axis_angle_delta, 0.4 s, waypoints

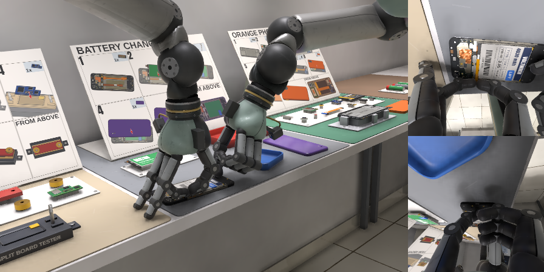R 388 199 24, 13 52 -84, -99 1 -14, 0, tips 0 1 144, 23 11 108, 0 11 108, -23 11 108. L 349 292 9, 1 1 -100, 3 -100 -1, 0, tips 0 10 128, 23 -87 141, 0 -7 130, -23 -88 141. Camera -276 615 318, 83 -48 -27, -51 -86 -6

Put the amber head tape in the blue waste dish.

right position: -0.2 -0.1 -0.7; rotation: -0.88 0.40 0.25 0.6; thumb: 0.0 -0.2 0.2; index: 0.0 0.0 0.0; middle: 0.0 0.1 0.0; ring: 0.0 0.0 0.0
left position: 0.0 0.0 0.2; rotation: -0.98 0.19 0.04 0.5; thumb: 0.0 -0.3 -0.2; index: 0.0 -0.2 -0.1; middle: 0.0 0.7 -0.4; ring: 0.0 0.1 0.0
